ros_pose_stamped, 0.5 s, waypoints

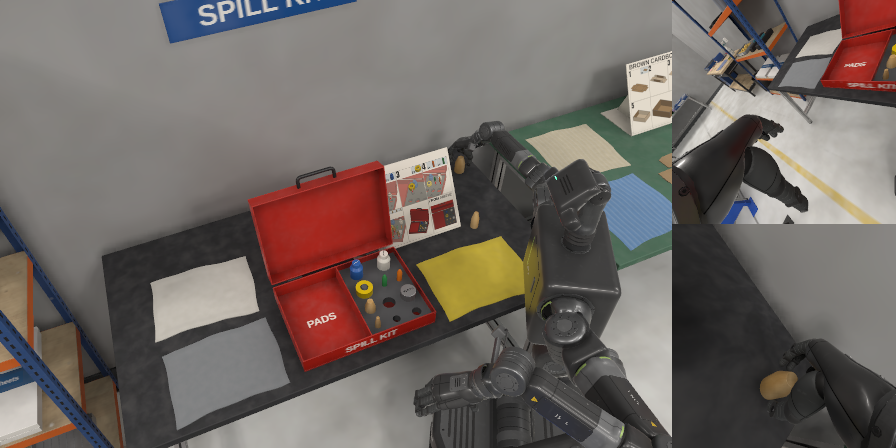R 254 -801 45, 0 0 -100, 85 -52 0, 54, tips 15 12 124, 24 81 125, 6 82 125, -10 40 66, -21 39 60. L 268 394 338, 0 0 -100, -100 0 0, 96, tips 15 12 123, 21 -106 124, 4 -106 125, -13 -107 122, -28 -104 102. Base. Camera 341 983 1484, 17 -68 -71, -98 -19 -5
right_pose: {position: {x: 0.2537, y: -0.8014, z: 0.0448}, orientation: {x: 0.872, y: 0.490, z: -0.001, w: 0.000}}
right_gripper: {position: 0.0542}
right_thumb: {thumb_x: 0.0153, thumb_y: 0.0122, thumb_z: 0.1243}
right_index: {index_x: 0.0239, index_y: 0.0813, index_z: 0.1252}
right_middle: {middle_x: 0.0065, middle_y: 0.0816, middle_z: 0.1249}
right_ring: {ring_x: -0.0096, ring_y: 0.0404, ring_z: 0.0662}
right_little: {little_x: -0.0212, little_y: 0.0390, little_z: 0.0600}
left_pose: {position: {x: 0.2678, y: 0.3945, z: 0.3377}, orientation: {x: -0.707, y: 0.707, z: 0.000, w: 0.000}}
left_gripper: {position: 0.0960}
left_thumb: {thumb_x: 0.0150, thumb_y: 0.0120, thumb_z: 0.1231}
left_index: {index_x: 0.0211, index_y: -0.1057, index_z: 0.1242}
left_middle: {middle_x: 0.0040, middle_y: -0.1062, middle_z: 0.1253}
left_ring: {ring_x: -0.0126, ring_y: -0.1069, ring_z: 0.1215}
left_little: {little_x: -0.0281, little_y: -0.1044, little_z: 0.1022}
base: {forward: 0.0000, left: 0.0000, turn_left: 0.000}

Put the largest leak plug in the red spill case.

right_pose: {position: {x: 0.2536, y: -0.8020, z: 0.0451}, orientation: {x: 0.874, y: 0.486, z: -0.001, w: 0.000}}
right_gripper: {position: 0.0286}
right_thumb: {thumb_x: 0.0153, thumb_y: 0.0258, thumb_z: 0.1243}
right_index: {index_x: 0.0239, index_y: 0.0674, index_z: 0.1253}
right_middle: {middle_x: 0.0065, middle_y: 0.0675, middle_z: 0.1249}
right_ring: {ring_x: -0.0096, ring_y: 0.0405, ring_z: 0.0663}
right_little: {little_x: -0.0210, little_y: 0.0390, little_z: 0.0601}
left_pose: {position: {x: 0.2679, y: 0.3944, z: 0.3376}, orientation: {x: -0.707, y: 0.707, z: -0.001, w: 0.000}}
